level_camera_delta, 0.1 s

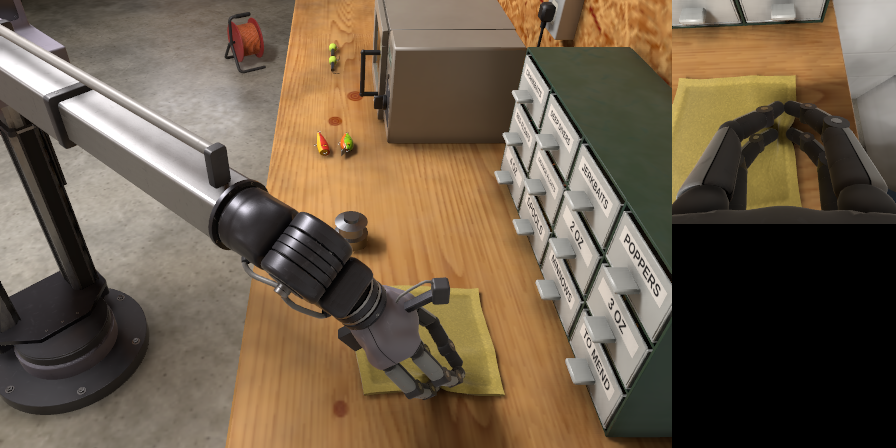R 128 581 417, 64 77 0, -1 1 -100, 0, tips 18 -7 147, 18 8 147, -18 10 148, -18 -15 147. Camera 608, 0 64 77, 100 0 0

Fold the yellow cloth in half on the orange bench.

R501501499499500500501t500505500i500494500m500492499r500501500
